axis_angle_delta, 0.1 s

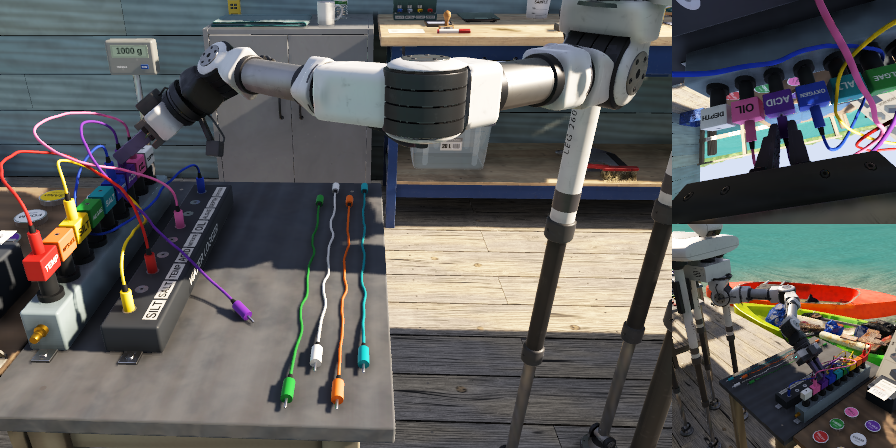R 928 -250 152, 75 -27 -60, 34 94 1, 12. Base. Camera 862 699 479, -26 -85 -46, -95 30 -1

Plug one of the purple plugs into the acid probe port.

position: 0.1 0.1 -1.7; rotation: 0.29 0.93 0.24 2.1; gripper: 0.0
